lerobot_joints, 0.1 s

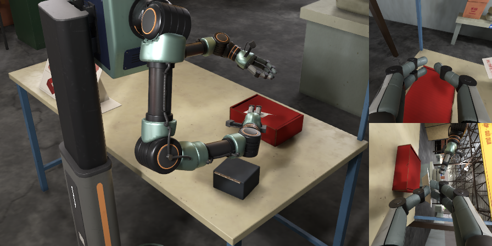R joints -22 16 101 103 -42 -94, 449 -150 217, 69 71 -16, 14 9 99, 0, tips 0 -8 145, 12 5 146, -12 7 146. L joints 27 -3 61 63 -60 10, 665 25 237, 46 -80 -38, -87 -50 0, 12, tips 0 15 145, 12 -14 147, -12 -14 147. Torso joints 872. Base. Camera -471 -1220 1048, 44 73 -52, 85 -53 -3
{"right_j1.pos": -22.0, "right_j2.pos": 15.6, "right_j3.pos": 101.5, "right_j4.pos": 103.0, "right_j5.pos": -42.0, "right_j6.pos": -93.7, "right_grip.pos": 0, "right_thumb_x.pos": 0.0, "right_thumb_y.pos": -8.1, "right_thumb_z.pos": 145.2, "right_index_x.pos": 11.5, "right_index_y.pos": 5.3, "right_index_z.pos": 146.4, "right_middle_x.pos": -11.5, "right_middle_y.pos": 6.7, "right_middle_z.pos": 146.4, "left_j1.pos": 26.8, "left_j2.pos": -2.8, "left_j3.pos": 60.8, "left_j4.pos": 63.1, "left_j5.pos": -60.2, "left_j6.pos": 10.4, "left_grip.pos": 9, "left_thumb_x.pos": 0.0, "left_thumb_y.pos": 15.1, "left_thumb_z.pos": 145.4, "left_index_x.pos": 11.5, "left_index_y.pos": -13.6, "left_index_z.pos": 146.7, "left_middle_x.pos": -11.5, "left_middle_y.pos": -14.1, "left_middle_z.pos": 146.7, "t1.pos": 872.4, "forward.pos": 0.0, "left.pos": 0.0, "turn_left.pos": 0.0}

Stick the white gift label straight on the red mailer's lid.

{"right_j1.pos": -15.1, "right_j2.pos": 9.6, "right_j3.pos": 99.2, "right_j4.pos": 92.5, "right_j5.pos": -43.1, "right_j6.pos": -86.4, "right_grip.pos": 0, "right_thumb_x.pos": 0.0, "right_thumb_y.pos": -3.3, "right_thumb_z.pos": 143.3, "right_index_x.pos": 11.5, "right_index_y.pos": 1.4, "right_index_z.pos": 144.2, "right_middle_x.pos": -11.5, "right_middle_y.pos": 4.7, "right_middle_z.pos": 144.7, "left_j1.pos": 26.9, "left_j2.pos": -2.8, "left_j3.pos": 60.5, "left_j4.pos": 63.3, "left_j5.pos": -60.1, "left_j6.pos": 10.1, "left_grip.pos": 10, "left_thumb_x.pos": 0.0, "left_thumb_y.pos": 15.4, "left_thumb_z.pos": 145.5, "left_index_x.pos": 11.5, "left_index_y.pos": -13.9, "left_index_z.pos": 146.8, "left_middle_x.pos": -11.5, "left_middle_y.pos": -14.1, "left_middle_z.pos": 147.0, "t1.pos": 872.4, "forward.pos": -0.1, "left.pos": 0.0, "turn_left.pos": 0.0}
